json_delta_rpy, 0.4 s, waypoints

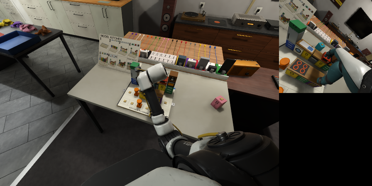R 485 -344 184, 10 -10 -99, 71 -69 14, 79, tips 15 -1 124, 23 93 126, 6 94 125, -10 41 63, -21 38 57. Base. Head -24 50. Camera 61 -33 695, 58 -26 -77, -41 -91 0

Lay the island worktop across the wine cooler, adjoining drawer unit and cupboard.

{"arm": {"position": {"x": -17.8, "y": -87.1, "z": 41.2}, "rotation": {"roll": 1.3, "pitch": 1.5, "yaw": 0.1}, "thumb": {"thumb_x": 0.0, "thumb_y": -0.6, "thumb_z": -0.1}, "index": {"index_x": 0.0, "index_y": 0.4, "index_z": -0.1}, "middle": {"middle_x": -0.1, "middle_y": 0.4, "middle_z": 0.0}, "ring": {"ring_x": 0.0, "ring_y": 0.0, "ring_z": 3.2}, "little": {"little_x": 0.0, "little_y": 0.0, "little_z": 2.0}}, "base": {"forward": 0.1, "left": 0.0, "turn_left": 0.0}}
